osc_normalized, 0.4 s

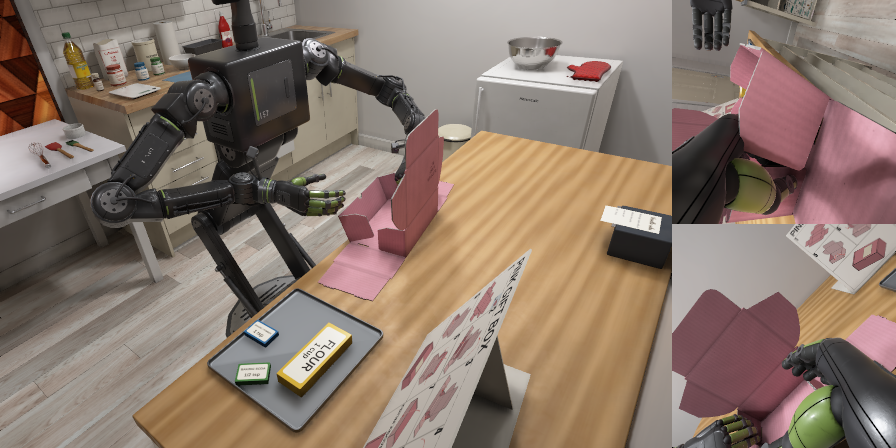R 366 -97 986, 40 91 -9, 91 -41 -5, 89, tips 15 -5 124, 21 98 126, 4 99 125, -12 99 121, -28 99 105. L 481 136 867, 57 -16 -81, 16 98 -9, 0, tips 15 -43 123, 20 -56 126, 4 -53 125, -13 -50 122, -27 -51 109. Base. Camera 1023 -828 1519, -56 62 -55, 78 63 -7

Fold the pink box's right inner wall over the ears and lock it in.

[0.229, 0.529, 0.229, -0.147, -0.271, -0.119, -0.85, 0.000, 0.000, 0.000, 0.000, 0.000, 0.000, 0.000, 0.000, 0.000, 0.000, 0.000, 0.000, 0.000, 0.000, 0.000, -0.037, -0.006, -0.014, -0.002, -0.003, -0.080, 1.00, 0.000, 0.000, 0.000, 0.000, 0.000, 0.000, 0.000, 0.000, 0.000, -0.002, -0.005, 0.006, 0.000, 0.000, 0.000, 0.000, 0.000, 0.000]
